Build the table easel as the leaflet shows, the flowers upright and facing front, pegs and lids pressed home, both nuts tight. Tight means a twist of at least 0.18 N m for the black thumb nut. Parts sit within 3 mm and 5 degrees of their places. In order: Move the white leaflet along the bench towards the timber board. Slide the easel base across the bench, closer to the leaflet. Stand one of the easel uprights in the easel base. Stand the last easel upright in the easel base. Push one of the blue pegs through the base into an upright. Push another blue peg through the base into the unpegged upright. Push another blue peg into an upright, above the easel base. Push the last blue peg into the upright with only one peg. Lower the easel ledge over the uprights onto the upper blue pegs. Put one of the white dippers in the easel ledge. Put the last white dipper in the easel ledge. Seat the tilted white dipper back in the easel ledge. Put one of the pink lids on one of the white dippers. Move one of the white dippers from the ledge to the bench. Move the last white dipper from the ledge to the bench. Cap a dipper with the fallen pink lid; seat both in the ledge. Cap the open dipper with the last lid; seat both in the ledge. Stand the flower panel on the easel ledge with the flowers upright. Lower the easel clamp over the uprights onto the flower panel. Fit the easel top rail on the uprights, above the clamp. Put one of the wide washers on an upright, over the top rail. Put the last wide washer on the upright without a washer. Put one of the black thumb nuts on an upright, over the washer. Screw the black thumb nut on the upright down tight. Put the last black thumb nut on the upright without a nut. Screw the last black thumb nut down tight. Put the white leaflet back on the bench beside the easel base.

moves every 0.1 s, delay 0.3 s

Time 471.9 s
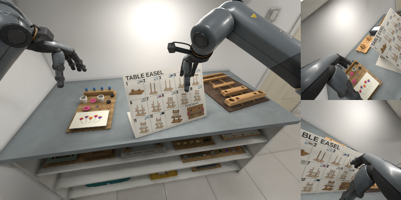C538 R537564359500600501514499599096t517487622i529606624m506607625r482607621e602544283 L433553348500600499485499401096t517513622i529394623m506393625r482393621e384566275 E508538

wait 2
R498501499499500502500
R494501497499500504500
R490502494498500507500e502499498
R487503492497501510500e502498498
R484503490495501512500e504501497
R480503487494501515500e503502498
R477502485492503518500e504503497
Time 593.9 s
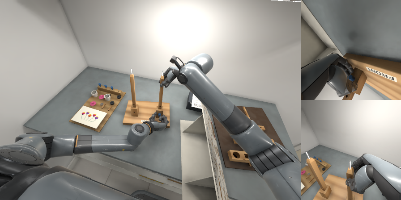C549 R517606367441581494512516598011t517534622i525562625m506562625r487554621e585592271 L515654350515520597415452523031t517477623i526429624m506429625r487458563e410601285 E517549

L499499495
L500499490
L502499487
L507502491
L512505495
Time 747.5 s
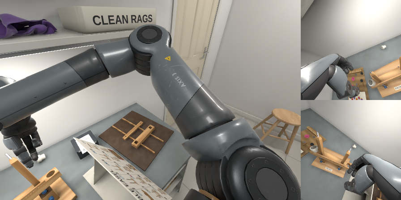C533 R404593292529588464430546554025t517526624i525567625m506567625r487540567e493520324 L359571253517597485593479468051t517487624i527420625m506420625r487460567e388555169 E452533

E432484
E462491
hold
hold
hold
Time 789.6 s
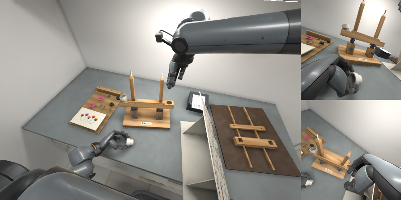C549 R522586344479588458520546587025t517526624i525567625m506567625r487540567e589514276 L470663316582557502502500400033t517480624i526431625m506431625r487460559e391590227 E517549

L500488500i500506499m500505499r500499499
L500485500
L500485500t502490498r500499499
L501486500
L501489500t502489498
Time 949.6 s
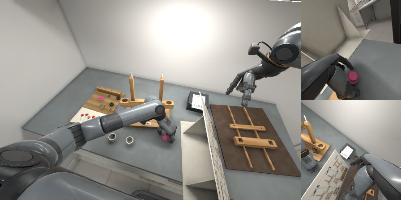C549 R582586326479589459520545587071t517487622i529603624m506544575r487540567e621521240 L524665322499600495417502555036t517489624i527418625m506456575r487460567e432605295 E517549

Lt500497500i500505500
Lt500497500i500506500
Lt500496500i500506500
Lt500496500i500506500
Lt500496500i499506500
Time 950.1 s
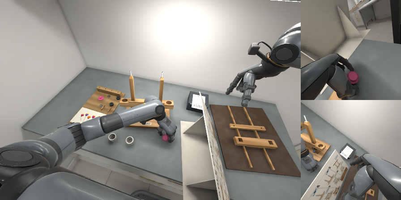C549 R582586326479589459520545587071t517487622i529603624m506544575r487540567e621521240 L524665322499600495417502555026t517484624i526426625m506456575r487460567e432605295 E517549

Lt500497500i500504499r500500499
Lt500492499i499508498m500500498r500500498
Lt500490498i499510497m500500497r500500497
Lt500496500i500503501m500500501r500500501
Lt501499500i500499500m500500502
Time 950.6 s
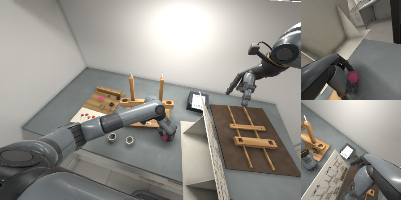C549 R582586326479589459520545587071t517487622i529603624m506544575r487540567e621521240 L524665322499600495417502555017t517479624i525434625m506456575r487460567e432605295 E517549

Lt502495499i500503499m500501500r500500499
Lt502492498i500507497m500500497r500500497
hold
Lt500492499i499508498m500500497r500500497
Lm500500497r500500497
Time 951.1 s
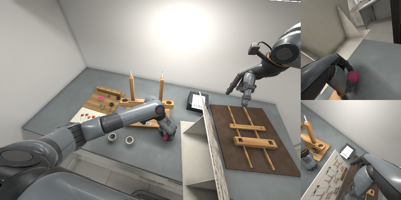C549 R582586326479589459520545587071t517487622i529603624m506544575r487540567e621521240 L524665322499600495417502555012t517475623i525437624m506456574r487460566e432605295 E517549

Lm500500497
Lt502492498m500500497r500500497
hold
Lm500500497r500499497
hold
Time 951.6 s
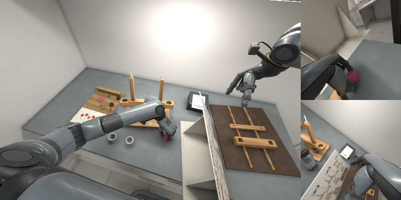C549 R582586326479589459520545587071t517487622i529603624m506544575r487540567e621521240 L524665322499600495417502555011t516475623i525438624m506456569r487460561e432605295 E517549

Lm500500497
Lm500499498r500499499
hold
hold
hold
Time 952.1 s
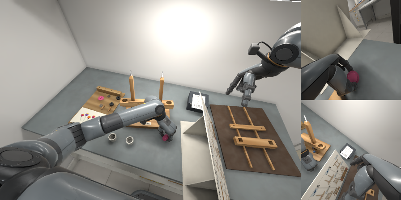C549 R582586326479589459520545587071t517487622i529603624m506544575r487540567e621521240 L524665322499600495417502555011t516475623i525438624m506456565r487459558e432605295 E517549

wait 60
Lt503492499i499508498m500500499r500499499
hold
hold
hold
hold
hold
hold
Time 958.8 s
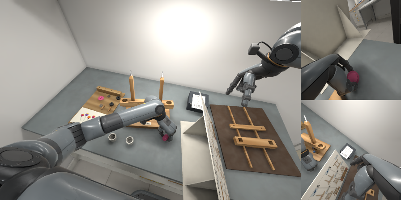C549 R582586326479589459520545587071t517487622i529603624m506544575r487540567e621521240 L524665322499600495417502555012t517475624i525438624m506455563r486457556e432605295 E517549

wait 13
Lt501492498
hold
hold
hold
hold
hold
hold
hold
hold
hold
hold
L500499500
L500497500
L499495499501498499500
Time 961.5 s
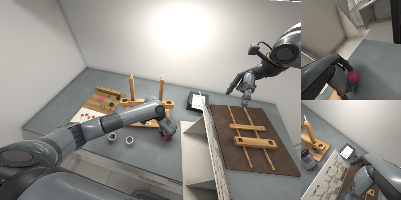C549 R582586326479589459520545587071t517487622i529603624m506544575r487540567e621521240 L524665322499600495417502555011t517475623i525438624m506455563r486457556e432605295 E517549

L497494498501495499500
L494494497500491500500
L493494496499488500500
L492495495499485500500
L490496496500484500500
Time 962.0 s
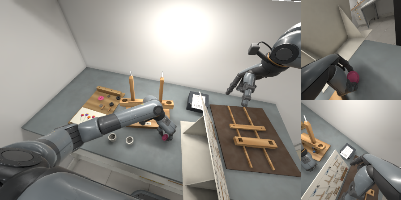C549 R582586326479589459520545587071t517487622i529603624m506544575r487540567e621521240 L523663322500600496414502551012t517475623i525438624m506455563r486457556e429605294 E517549

L490498495500483500500
L490499495500483500500
L490500494500483499500
L490501494500483499500e487507473
L490503494500483500500
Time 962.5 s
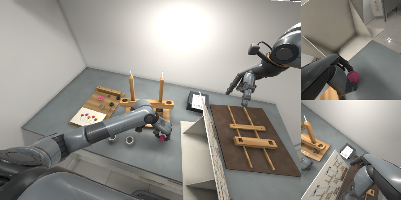C549 R582586326479589459520545587071t517487622i529603624m506544575r487540567e621521240 L518661319501600495403502523012t517475623i525438624m506455563r486457556e420607286 E517549

L491503495500483500500
L491504495501484500500
L492505495501486500500
L494506496500489500500
L496506498500493500500
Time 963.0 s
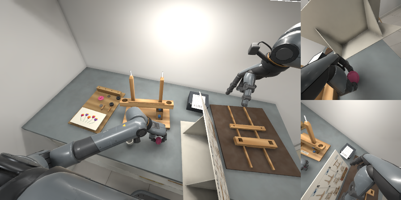C549 R582586326479589459520545587071t517487622i529603624m506544575r487540567e621521240 L513662317503600495401503490012t517475623i525438624m506455563r486457556e413610272 E517549

L498505499500497500500
L499504500
L500503500
hold
hold
